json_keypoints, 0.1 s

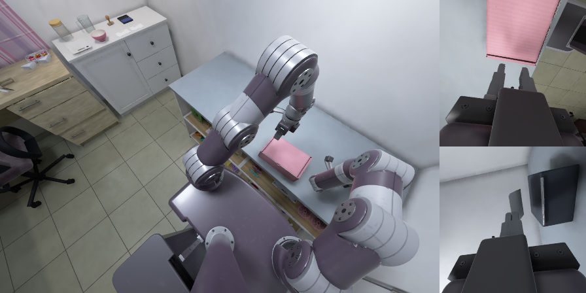R 576 -274 141, 85 -52 -8, -7 3 -100, 0. L 456 100 172, 0 0 -100, -100 -5 0, 30. Base. Camera -12 44 787, 32 32 -89, 70 -71 0
{"right": {"points": [473.7, -212.2, 150.7, 576.7, -274.7, 151.2, 575.2, -274.0, 131.0]}, "left": {"points": [455.7, 100.4, 292.0, 430.8, 98.5, 172.1, 480.3, 101.2, 172.0]}, "base": [0.0, 0.0, 0.000]}

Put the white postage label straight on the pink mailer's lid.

{"right": {"points": [447.5, -206.3, 160.4, 564.3, -235.5, 158.0, 562.1, -235.9, 138.2]}, "left": {"points": [455.4, 100.5, 292.1, 430.5, 98.6, 172.2, 480.0, 101.3, 172.1]}}
